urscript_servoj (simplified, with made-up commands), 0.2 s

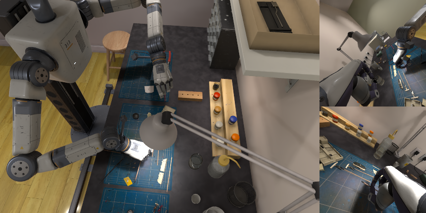R joints 9 57 -24 117 34 -58 43, 508 -300 43, 7 11 -99, 100 -1 7, 0, tips 18 38 107, 20 51 108, 7 45 63, -10 43 56, -22 42 51. L joints 97 27 -101 102 71 -21 18, 550 -102 248, 26 -35 -90, -28 87 -41, 6, tips 18 -30 107, 18 -58 108, 6 -44 67, -9 -42 60, -21 -40 54. Torso joints 660. Base. Camera 657 -608 958, -12 53 -84, 97 23 0
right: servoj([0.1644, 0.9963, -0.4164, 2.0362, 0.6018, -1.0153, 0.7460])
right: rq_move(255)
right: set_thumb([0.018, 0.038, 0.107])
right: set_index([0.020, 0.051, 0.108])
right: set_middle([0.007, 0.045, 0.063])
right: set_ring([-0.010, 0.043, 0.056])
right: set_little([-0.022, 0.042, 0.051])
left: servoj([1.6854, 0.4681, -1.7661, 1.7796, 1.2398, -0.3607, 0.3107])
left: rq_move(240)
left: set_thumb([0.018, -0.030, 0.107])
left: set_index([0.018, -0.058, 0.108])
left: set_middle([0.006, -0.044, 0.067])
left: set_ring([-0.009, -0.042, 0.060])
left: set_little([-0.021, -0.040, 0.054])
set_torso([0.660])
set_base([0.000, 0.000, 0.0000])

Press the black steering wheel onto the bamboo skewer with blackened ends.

right: servoj([0.2151, 0.9645, -0.4790, 2.0124, 0.5624, -1.1021, 0.7067])
right: set_thumb([0.019, 0.045, 0.104])
right: set_index([0.021, 0.044, 0.103])
right: set_middle([0.007, 0.044, 0.062])
right: set_ring([-0.011, 0.043, 0.056])
right: set_little([-0.021, 0.041, 0.051])
left: rq_move(255)
left: set_thumb([0.017, -0.032, 0.105])
left: set_index([0.019, -0.053, 0.106])
left: set_ring([-0.010, -0.042, 0.060])
